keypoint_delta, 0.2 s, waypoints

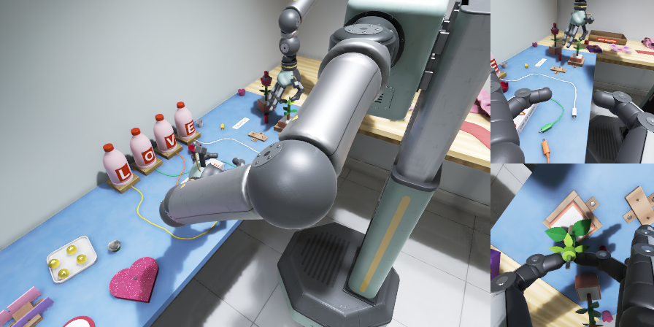R 154 583 1056, 3 100 1, -96 4 -28, 14, tips 0 -19 129, 23 84 143, 0 12 131, -23 78 145. L -74 499 608, 39 14 91, 92 0 -40, 46, tips 0 33 129, 23 -96 135, 0 -31 131, -23 -103 129. Base. Camera 1492, -3 65 76, 100 4 0

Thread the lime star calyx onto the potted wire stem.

R500507499487501497512500504t500505497i500506496m500492496r500500500 L500500500504500498496500501t500500500i500496496m500500500r500500500 B500500500
